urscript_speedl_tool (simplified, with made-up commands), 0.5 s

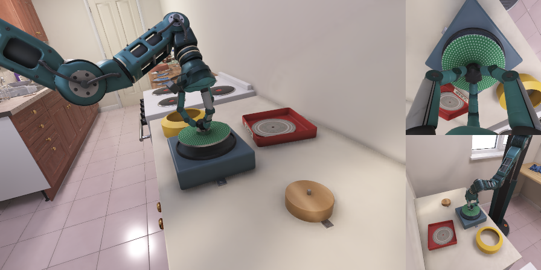R -36 231 550, 0 100 -1, -48 0 88, 31, tips 0 -23 152, 20 12 152, -21 12 152. Base. Camera 1263, -7 45 89, 99 15 0

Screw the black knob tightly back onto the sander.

speedl(in_tool([0.001, 0.000, 0.001, 0.00, 0.00, -1.27]), a=5)
rq_move(186)
set_thumb([0.000, -0.012, 0.002])
set_index([0.012, 0.008, 0.003])
set_middle([-0.013, 0.008, 0.003])
set_base([0.000, 0.000, 0.000])
